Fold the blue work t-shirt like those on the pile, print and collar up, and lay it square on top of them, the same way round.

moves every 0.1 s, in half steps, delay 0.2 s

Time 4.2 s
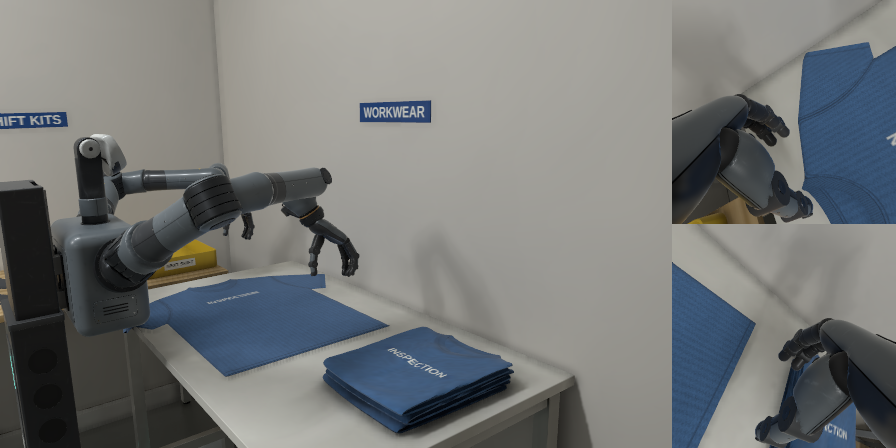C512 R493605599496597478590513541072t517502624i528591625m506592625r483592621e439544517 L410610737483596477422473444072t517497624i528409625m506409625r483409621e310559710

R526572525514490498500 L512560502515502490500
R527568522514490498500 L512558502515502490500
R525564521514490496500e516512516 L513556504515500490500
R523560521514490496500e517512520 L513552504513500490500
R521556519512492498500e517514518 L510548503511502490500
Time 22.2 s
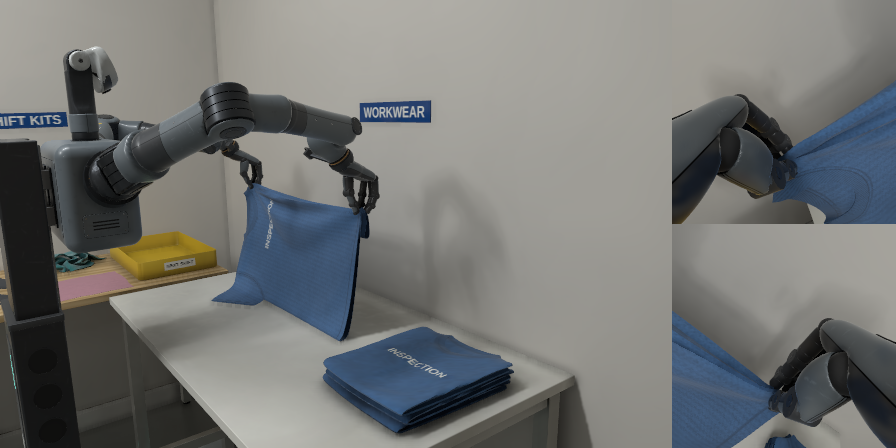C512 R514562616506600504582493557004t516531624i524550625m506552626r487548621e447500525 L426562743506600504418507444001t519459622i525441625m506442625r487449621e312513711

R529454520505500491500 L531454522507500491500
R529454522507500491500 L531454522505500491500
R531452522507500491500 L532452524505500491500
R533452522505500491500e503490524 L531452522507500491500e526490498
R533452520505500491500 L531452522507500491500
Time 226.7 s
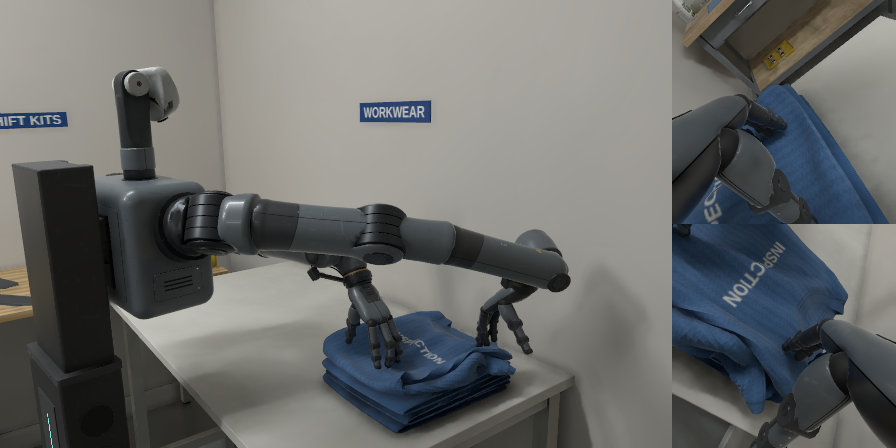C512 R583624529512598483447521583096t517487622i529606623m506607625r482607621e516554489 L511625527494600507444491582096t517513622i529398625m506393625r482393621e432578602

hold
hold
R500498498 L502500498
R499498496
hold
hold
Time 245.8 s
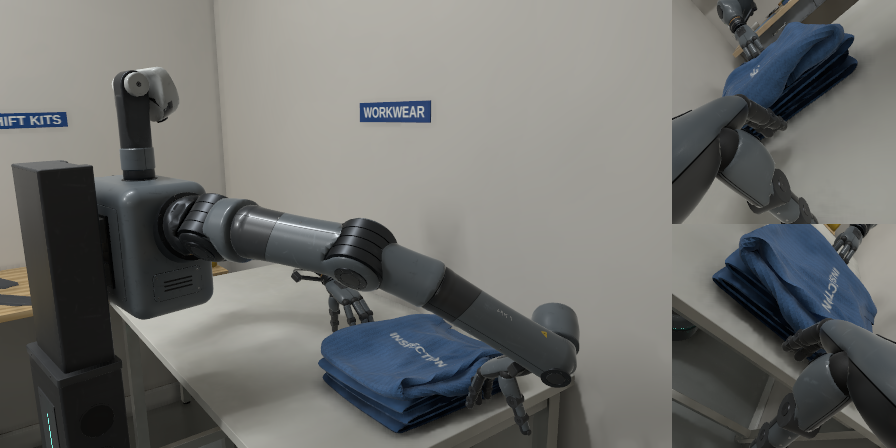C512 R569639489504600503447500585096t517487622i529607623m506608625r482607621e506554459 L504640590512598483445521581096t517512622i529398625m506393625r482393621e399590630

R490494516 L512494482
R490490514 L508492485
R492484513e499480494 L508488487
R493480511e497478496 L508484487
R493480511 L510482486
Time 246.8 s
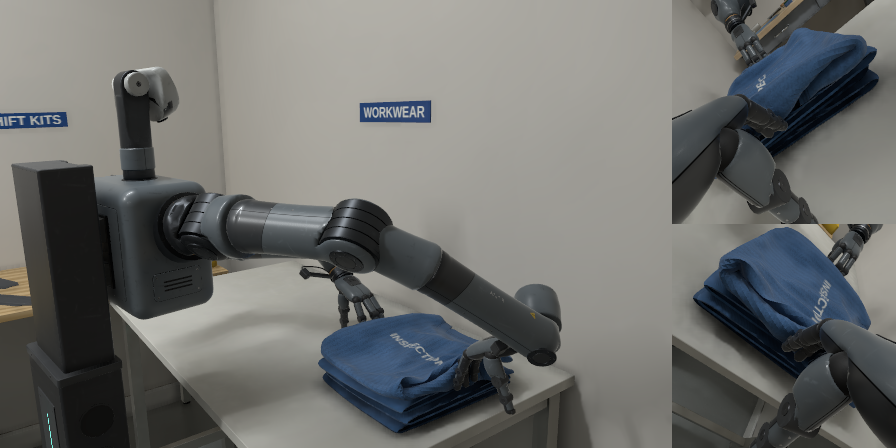C512 R564632496504600502447500585096t517487622i529607623m506607625r482607621e504546455 L510635582512598483445520581096t517512622i529398625m506393625r482393621e405589627

R491498511 L510498486
R493500511 L508500487
R495500509 L507500489
R495500507 L505500491
Rm500501500 L503500495
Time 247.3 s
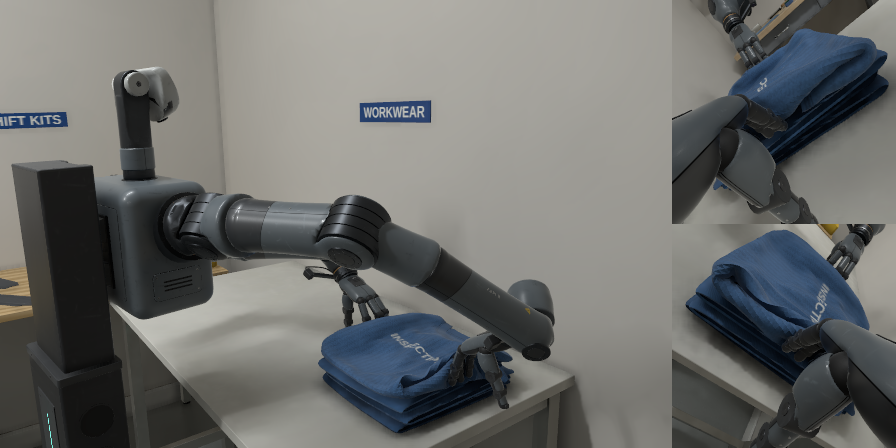C512 R562632499504600503447500585096t517487622i529606624m506606625r482607621e504545455 L512635578512598483445520581096t517512622i529398625m506393625r482393621e408589625

R497500505
Rm500502499
Rm500503499
hold
Rm500503499
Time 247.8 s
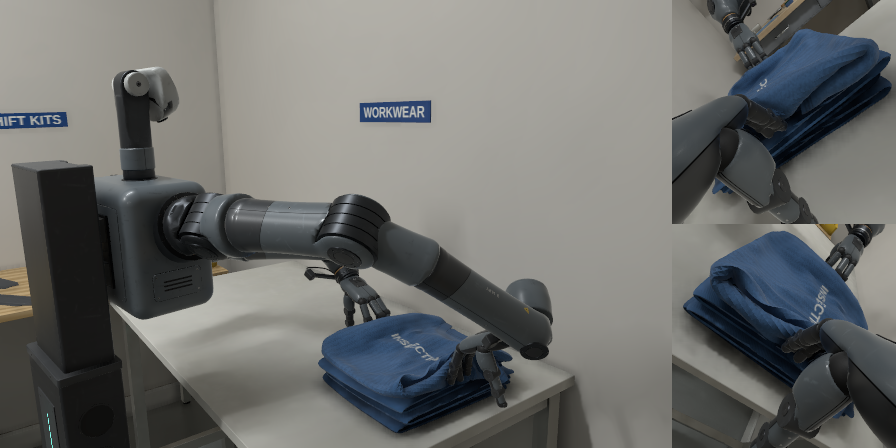C512 R562631499504600503447500585096t517487622i529606624m506606624r482607621e504545454 L513635577512598483445521581096t517512622i529398625m506393625r482393621e408589625

Rm500504499
hold
Rm500504500
Ri500502499
R502500500 L499500504
R503498495 L495500509
R505498493i500500501 L490500514
R509496489 L486500516
R510492482m500499500 L485498520
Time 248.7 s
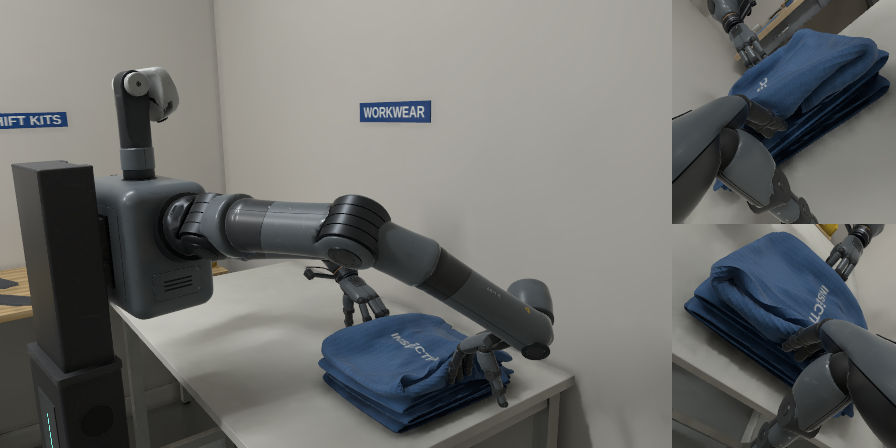C512 R563631498504600503446500584096t517487622i529608623m506609624r482607621e504545455 L512635579512598483445520581096t517512622i529398625m506393625r482393621e407589626

R511488478m500498500 L482496527
R513480478 L478492531
R515470480 L478484531
R515452492502500498500m500499500 L484464529503498504500e487478524
R513436506502498498500 L491442521505498505500e499466524
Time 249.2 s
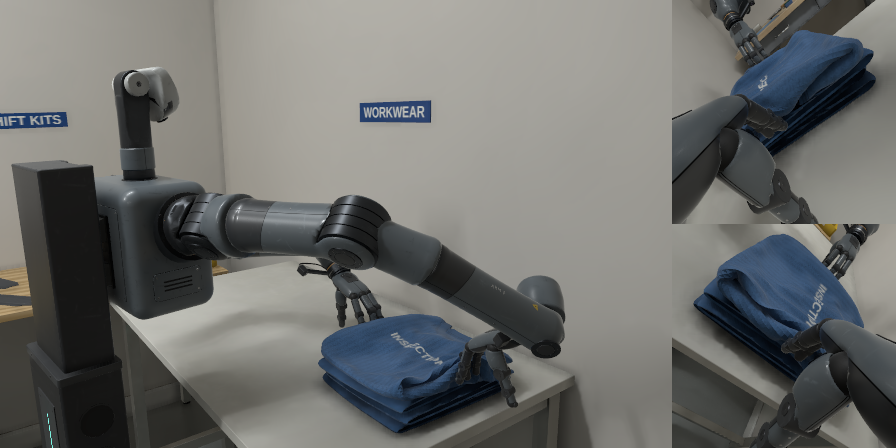C512 R566627493504600503446500584096t517487622i529605624m506608624r482607621e504545455 L507633586512598483445521581096t517512622i529398625m506393625r482393621e401588630

R510428515502496498500 L499430518507498505500e507460521
R510428517502498498500 L500430516507498507500
R511430521502498498500 L504430514507498507500
R512432525502496498500 L506430511507498507500
R512436527500496498500 L507430509507496505500
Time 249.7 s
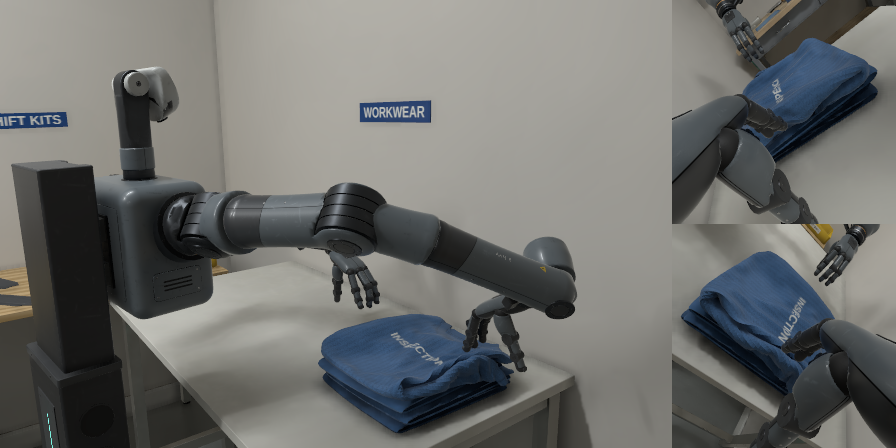C512 R569609497507600505444500583096t517487622i529605624m506607624r482607621e503539454 L506616591507599489442513581096t517512622i529398625m506393625r482393621e403579635

R510438531500496498500 L509430509507496505500
R507438537502494498500 L511430509505496505500
R506438542502494498500 L513430508505498503500
R504440546500494500500 L515432506505498503500
R503442550500494500500 L517432506505496503500
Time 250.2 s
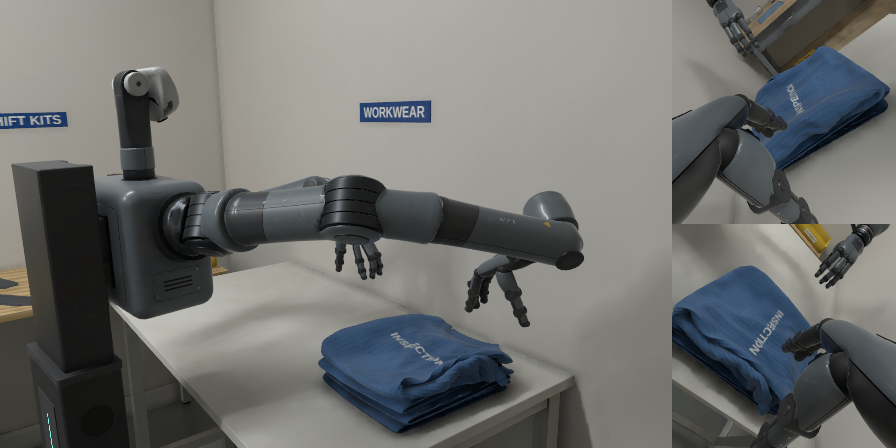C512 R572592505509599506441501580096t517487622i529605624m506607624r482607621e505537458 L508597594503600495439505579096t517512622i529398625m506393625r482393621e408568636

R502444556500494498500 L519430505505496503500
R500450555500494498500 L517434506505496503500
R499466536 L512454502
R500488512
hold
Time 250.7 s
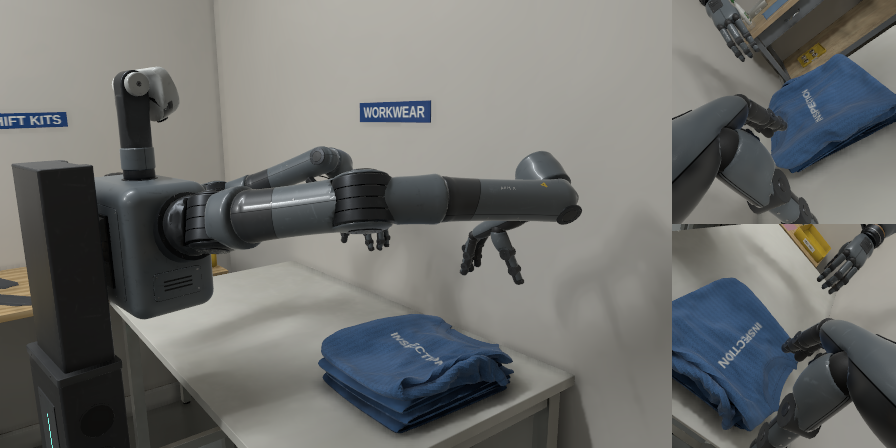C512 R572578518509599506436501577096t517487622i529605624m506607624r482607621e508535465 L512580596500600499436501577096t517512622i529398625m506393625r482393621e415558634

R500500498
hold
hold
hold
R498500502 L498500500
L498500502
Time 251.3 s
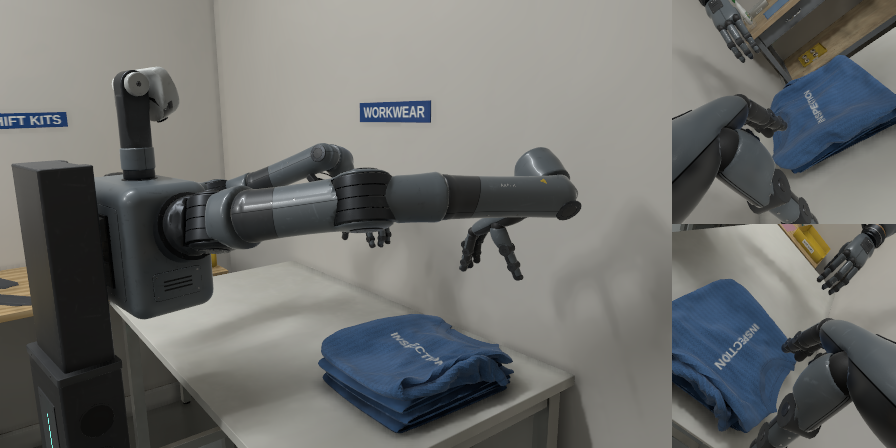C512 R572578518509599506437501577096t517487622i529605624m506607624r482607621e508535465 L512580595500600499436501577096t517512622i529398625m506393625r482393621e415558634

L498500502
hold
hold
R500500500 Lt504498501i501494498
Lt531480502i502486494m500493499r500498499
Lt556450491i503471483m500483496r499489496
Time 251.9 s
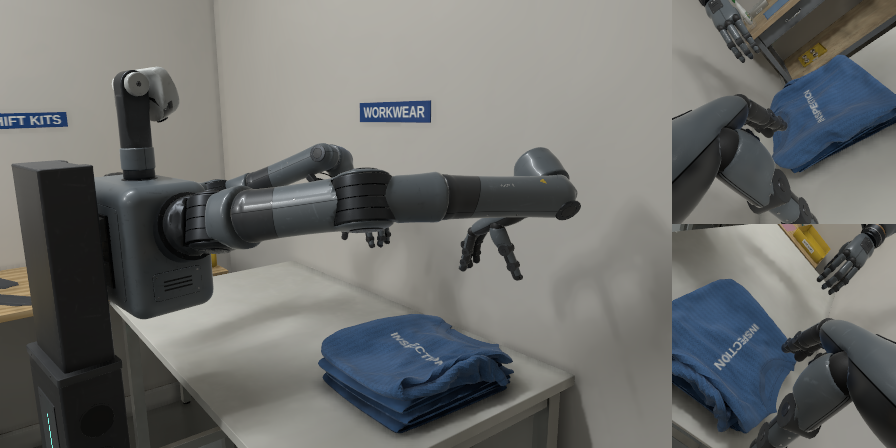C512 R572578518509599506437501577096t517487622i529605624m506607624r482607621e508535465 L512581596500600499436501577096t517512622i529397625m506393625r482393621e415559634

Lt556422472i504467477m500467487r498477489
Lt522410455i504470475m500468484r497473484
Lt488428459i502484485m500477486r497476481
Lm500488490r498485487
Li500499498m500493494r499492492
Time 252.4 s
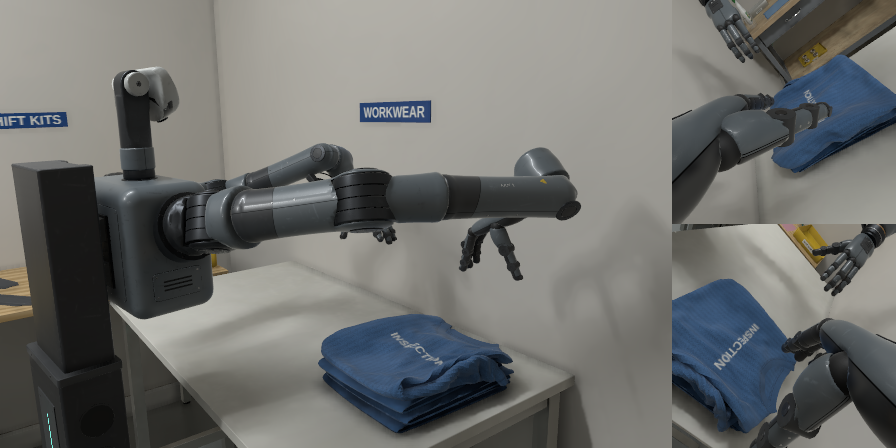C512 R572578518509599506437501577096t517487622i529605624m506607624r482607621e508535465 L512581596500600499436501577040t577414583i533359598m506356609r479364606e415559634

Lt492495498i500499498m500495495r500497496
Rt504502501i500503499 Lm500496497
Rt530521503i501512495m500507499r500502499 Li500499499m500498498r500501500
Rt555551492i502522488m500520496r499512496 Li500499499r500501500
Rt556578472i504534475m500534487r497525487 Lt499499500m500499498r500497496
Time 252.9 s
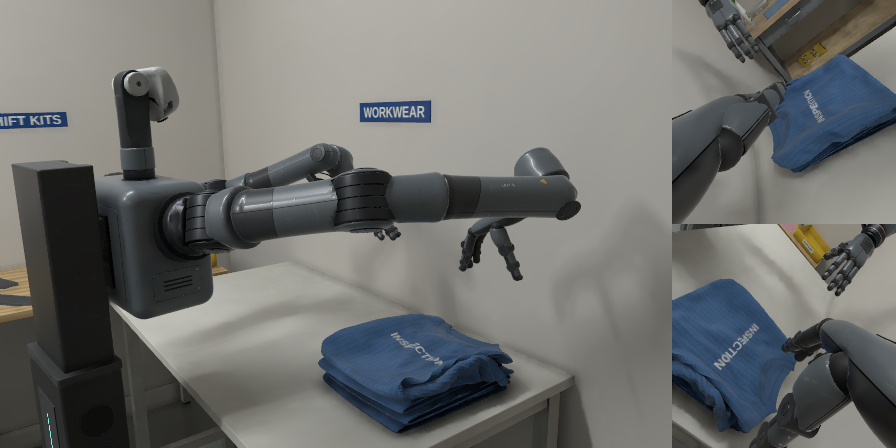C512 R572578518509599506437501577096t525491623i529608623m506608624r482607621e508535465 L512581596500600499436501577028t559397574i533359599m506346601r479359601e415559634

Rt523589455i503525481m500533483r497527484 Li500499498m500498498
Rt490571459i502515486m500521486r497525481
Rm500510491 Lt501500500
Rt485516491i500503496m500507493 Lt500500499i500499499m500498497
Rt494505497i500503496r500502497 Li500499499
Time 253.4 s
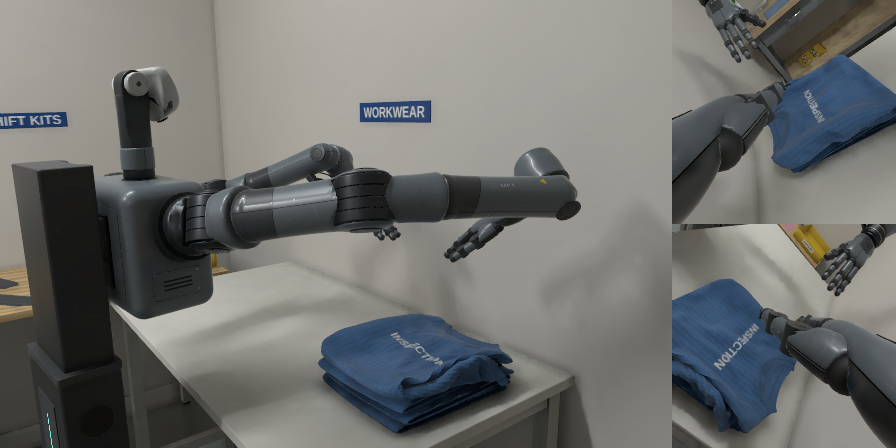C512 R572578518509599506437501577030t567597577i533640600m506648607r478642600e508535465 L512581596500600499436501577027t559397574i533360600m506347602r479359601e415559634

R505506491500506502500t495503499r500502497 L497510490500500498500t499500500m500499499
R514516472501520504500r500501498 L492528473495502495500i500498498m500501501e487520506
R520528455499530504500r500500499 L488544459489504493500e479534507
R523536450499534504500r500499501 L486548456489502491500t498499500i500497497m500501501
R522542453499536504500 L486550458489502491500t500499500i500497497
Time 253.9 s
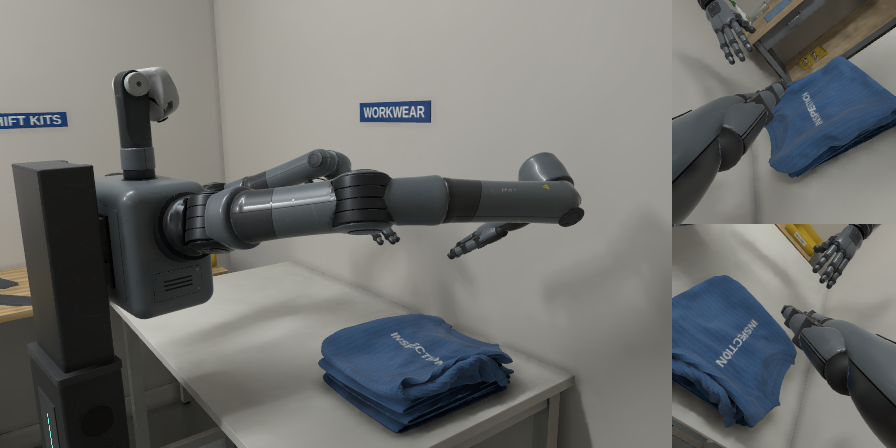C512 R574582513507600504447500585028t559603574i533643596m506653602r478645596e507536463 L511586591503600495438506578028t559397574i533358598m506347601r479359601e412563635

R520548457499534504500 L486550460488504489500i500497497
R519552459498534502500e491502481 L487554461486504490500t499500500
R517556463498534502500 L487554465487502492500t500500501
R515560464501534504500 L487556465489502491500t499499500i500501501
R515566464501534504500 L487556465488502489500t499499500i500502502
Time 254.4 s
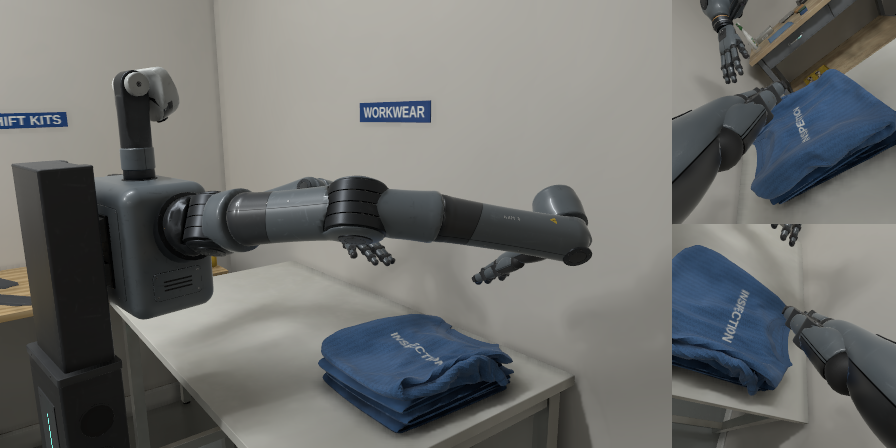C512 R580595502504600501477500597028t559603574i533643596m506653602r478644597e505538457 L508600580511598484441520578030t559397574i534356595m506346601r479359601e406575635

R513568464499532504500 L487556465488502489500t500500499
R511570466499530504500 L488556469489502491500t501500500
R510576468498524502500 L486558472489504491500t499500500
R509584466 L488558471489504491500
R508592471 L488558471489502493500
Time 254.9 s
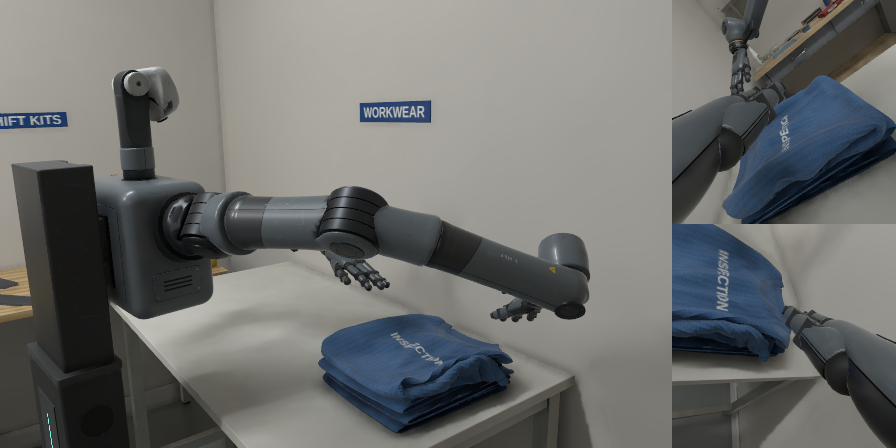C512 R584613493499600500505500600028t559603574i533643596m506653602r478644597e504543455 L505615571519594473445533577029t559397574i533358597m506346601r479359601e399588631

R507600477 L488562473491500493500
R504602487 L489564477493502493500
R500602498 L489564479493502493500
R499580504 L490550483493500495500
R501540504 L493526491
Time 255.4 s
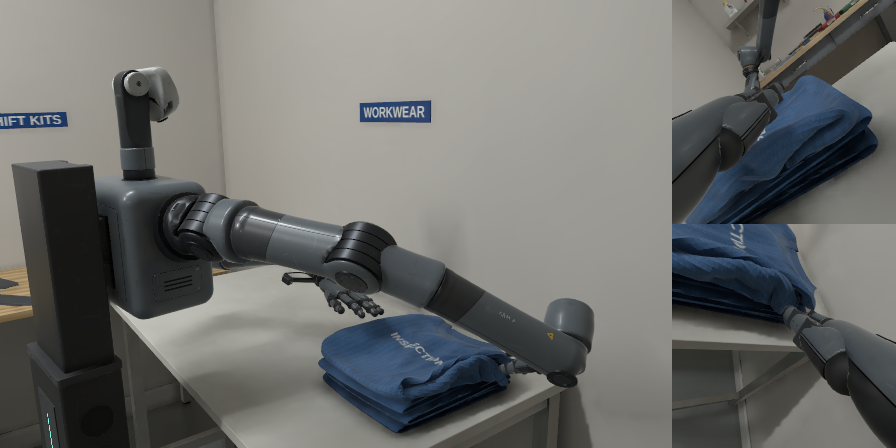C512 R585640488499600501506499600028t559603574i533643596m506653602r478644597e507560461 L502631563524590465449543575028t558397574i533358597m506347601r479359601e394598626

hold
R500496498 L500498500
hold
hold
hold
